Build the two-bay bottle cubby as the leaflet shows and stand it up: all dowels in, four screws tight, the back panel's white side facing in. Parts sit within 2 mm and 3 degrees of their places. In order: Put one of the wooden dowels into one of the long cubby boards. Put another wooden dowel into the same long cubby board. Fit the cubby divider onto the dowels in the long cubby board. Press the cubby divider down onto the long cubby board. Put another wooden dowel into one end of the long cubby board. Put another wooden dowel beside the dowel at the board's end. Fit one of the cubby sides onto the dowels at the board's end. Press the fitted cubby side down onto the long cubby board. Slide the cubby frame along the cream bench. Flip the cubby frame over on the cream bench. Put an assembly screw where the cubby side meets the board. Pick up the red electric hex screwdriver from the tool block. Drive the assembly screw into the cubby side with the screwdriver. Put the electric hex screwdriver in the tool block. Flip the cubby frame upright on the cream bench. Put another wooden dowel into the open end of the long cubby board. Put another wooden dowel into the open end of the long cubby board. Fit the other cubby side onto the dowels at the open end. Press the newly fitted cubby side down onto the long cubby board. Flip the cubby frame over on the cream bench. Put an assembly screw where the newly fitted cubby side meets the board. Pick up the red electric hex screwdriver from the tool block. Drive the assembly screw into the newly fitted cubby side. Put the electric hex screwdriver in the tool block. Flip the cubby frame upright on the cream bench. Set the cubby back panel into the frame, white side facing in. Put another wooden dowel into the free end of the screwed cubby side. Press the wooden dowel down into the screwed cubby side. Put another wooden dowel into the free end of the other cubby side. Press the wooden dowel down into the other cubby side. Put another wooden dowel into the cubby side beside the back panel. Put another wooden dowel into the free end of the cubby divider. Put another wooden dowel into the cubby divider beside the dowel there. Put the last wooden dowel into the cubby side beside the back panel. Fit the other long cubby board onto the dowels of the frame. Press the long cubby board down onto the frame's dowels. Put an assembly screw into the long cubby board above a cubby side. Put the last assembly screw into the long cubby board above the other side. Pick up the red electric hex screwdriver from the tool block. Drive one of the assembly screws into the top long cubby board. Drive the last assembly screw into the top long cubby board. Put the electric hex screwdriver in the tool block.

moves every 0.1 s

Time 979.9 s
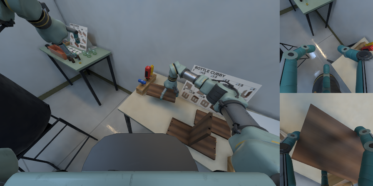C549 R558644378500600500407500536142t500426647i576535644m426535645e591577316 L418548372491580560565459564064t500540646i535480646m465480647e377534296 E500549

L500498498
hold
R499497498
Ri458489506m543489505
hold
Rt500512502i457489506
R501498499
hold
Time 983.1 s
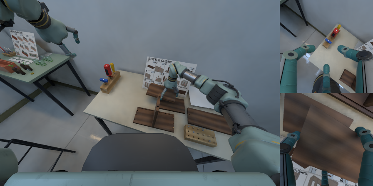C549 R558644378500600500407500536142t500426647i576536644m426536645e591577316 L417547372491580560565459564064t500540646i535480646m465480647e377534295 E500549

R500476498500499501500
R500460498501498502500t501509501i455489506m546490505
R500446497501496502500t501509501
R499441496501495503500t501509501
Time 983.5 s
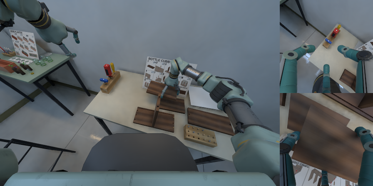C549 R558635378499600501406499535142t500426646i576536644m426536645e594572316 L417548372491580560565459564064t500540646i535480646m465480647e377534295 E500549

R499441495501493504500t501509502
R499445494501491505500t501508502
R498449493502488506500t501508502
R498452491503486507500t501508502i454490506
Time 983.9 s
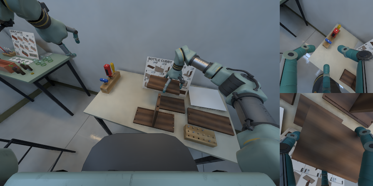C549 R557618377495600502404495526142t500426647i576536644m426536645e598563316 L417548372491580560565459564064t500540646i535480646m465480647e377534295 E500549

R497454489504483508500t501508502
R497457488505480509500t501508501
R497461487506478510500t501508501m547490505
R497467487506477510500t501508501
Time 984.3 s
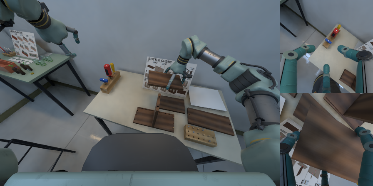C549 R556604374486599505401486506142t500426646i576536644m426536645e604557313 L417548372491580560565459564064t500540646i535480646m465480647e377534295 E500549

R497472486507477510500t501508502
R497477486508477510500t501508502
R497479485509476511500t501508502
R497483485510475511500t501508502
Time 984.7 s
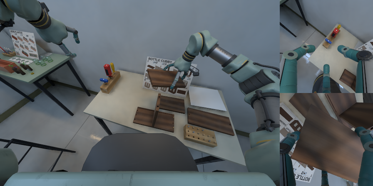C549 R554597370474596508405476479142t500426646i576536644m426536645e610556309 L417548372491580560565459564064t500540646i535480646m465480647e377534295 E500549

R497485484511475511500t501508501
R497488484512475511500t501508501
R497490485513476510500t501507501
R498491485514477510500t501507502m547491505
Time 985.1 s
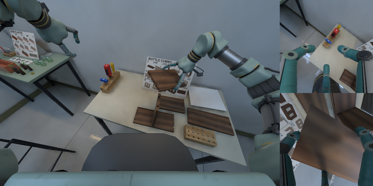C549 R553593366461592511418471451142t500426646i576536644m426536645e616558304 L417548372491580560565459564064t500540646i535480646m465480647e377534296 E500549

R498493485514478510500t501507502
R499494485515478510500t501507502
R499495484516477510500t501507501i453490506
R499496484517477509500t501507501
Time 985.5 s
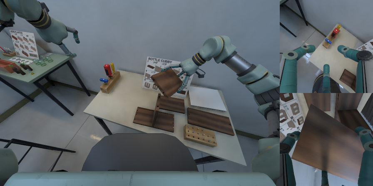C549 R552592362449585514436474428142t500425646i576536644m426536645e621562298 L417548372491580560565459564064t500540646i535480646m465480647e377534296 E500549

R499497484518478509500t501507501
R499498484518479508500t501507502
R500499484518480508500t501507502
R501500484519481508500t501507502
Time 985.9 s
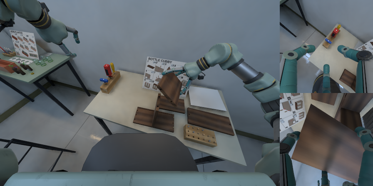C549 R551591357439577517457486411142t500426647i576536644m426536645e626567292 L417547372491580560565459564064t500540646i535480646m465480647e377534296 E500549

R501500483520480509500t501507501m548490505
R501501483521480509500t501506501
R502501483522481508500t501506501
R502502483522483507500t501506501
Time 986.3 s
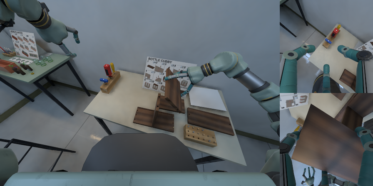C549 R551592353428567519478504403142t500426646i576536644m426536645e630571284 L417547372491580560565459564064t500540646i535480646m465480647e376534296 E500549

R503502484521485507500t501506501
R503503483522485507500t501506501
R504504483524485508500t501506501i452490506
R505505482525485507500t501506501
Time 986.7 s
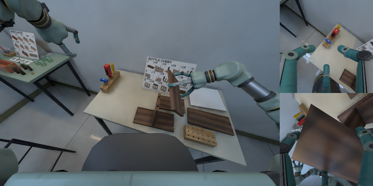C549 R552593348420556522493527404142t500426646i576536644m426536645e634575275 L417547372491580560565459564064t500540646i535480646m465480647e377534296 E500549

R505506482525486507500t501506501
R506506483524487506500t501506501
R506506483524488506500t501506501m548490505
R507507483525489506500t501505501
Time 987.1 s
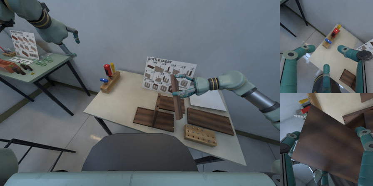C549 R553595343413544523504552415142t500426646i576536644m426536645e636578267 L417547372491580560565459564064t500540646i535480646m465480647e376534296 E500549

R507508483526490506500t501505501
R508509482527491507500t501505502
R509510482527491507500t501505501
R509512482527492506500t501505501i452491506
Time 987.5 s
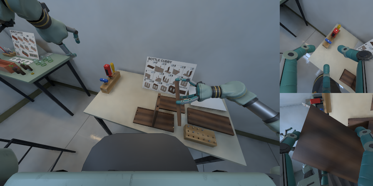C549 R556598338408531525508575434142t500426646i576536644m426536645e637582258 L417547372491580560565459564064t500540646i535480646m465480647e377534296 E500549

R509512482527493506500t501505501e496523477
R509513482526494505500t501505501e494525478
R510514482526495505500t501505501
R511516483525496505500t501505501
